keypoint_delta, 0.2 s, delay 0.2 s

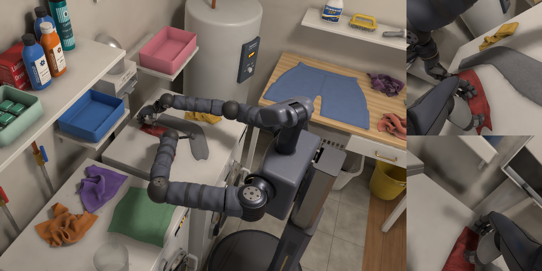R -215 1341 1390, -3 100 1, -92 -3 38, 48, tips 15 14 124, 21 77 125, 4 77 125, -13 78 122, -28 80 110. L -80 1341 1230, -1 100 3, 18 3 -98, 45, tips 15 -17 124, 21 -77 126, 4 -77 125, -13 -78 122, -28 -80 109. Base. Camera 2224, 4 71 70, 100 -6 0

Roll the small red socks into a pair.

R503458499495500502504500498t499502500i500500500m500500500r500500500l500500500 L501458500500500496499500505t500501500i500500500m500500500r500500500l500500500 B500500500
